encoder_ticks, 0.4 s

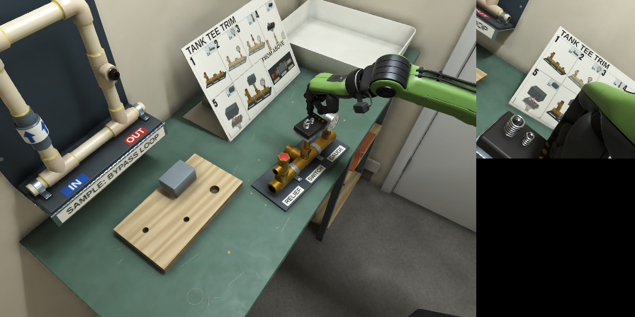R joints 21 23 79 -56 29, 626 -393 171, 19 -10 -98, 86 -47 21, 0, tips 21 44 80, 17 50 125, 6 44 74, -10 40 66. Torso joints 901. Base. Camera 666 289 773, 14 -63 -77, -98 -21 -1
2288,2312,2946,1407,2380,0,21,44,80,17,50,125,6,44,74,-10,40,66,901,0,0,2048

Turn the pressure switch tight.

2248,2355,3111,1362,2412,0,21,45,80,18,44,123,6,44,74,-10,40,66,901,0,0,2048
